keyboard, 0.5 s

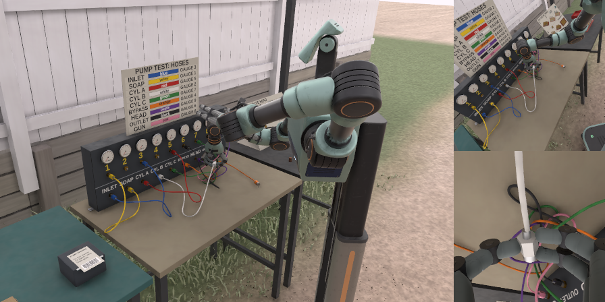R -37 856 1697, 0 97 24, -98 -4 19, 13, tips 0 -17 129, 12 14 130, -12 13 131. L 23 429 1138, -2 34 94, 91 40 -13, 126, tips 0 102 126, 12 -103 129, -12 -103 129. Base. Camera 981, 1 42 91, 100 -3 0

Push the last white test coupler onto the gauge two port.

R> a101 r52 s49 q32 l1 x13
